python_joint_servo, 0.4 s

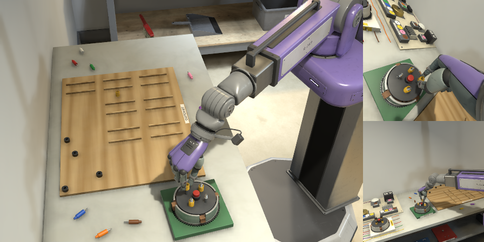R joints -22 85 60 -4 -48 7, 653 247 954, 0 0 -100, 96 29 0, 0, tips 16 41 123, 15 65 123, 7 33 71, -8 28 64, -17 31 57. Torso joints 705. Base. Camera 997 916 1847, -32 -67 -67, -90 43 0
arm.servo_j([-0.379, 1.478, 0.060, -0.070, -0.831, 0.119])
arm.gripper.move(0.000)
arm.move_thumb(0.016, 0.041, 0.123)
arm.move_index(0.015, 0.065, 0.123)
arm.move_middle(0.007, 0.033, 0.071)
arm.move_ring(-0.008, 0.028, 0.064)
arm.move_little(-0.017, 0.031, 0.057)
torso.move(0.705)
base.move(0.000, 0.000, 0.000)

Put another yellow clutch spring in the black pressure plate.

arm.servo_j([-0.379, 1.457, 0.062, -0.072, -0.810, 0.122])
arm.move_thumb(0.017, 0.051, 0.119)
arm.move_index(0.016, 0.058, 0.122)
arm.move_middle(0.007, 0.033, 0.070)
arm.move_ring(-0.008, 0.028, 0.062)
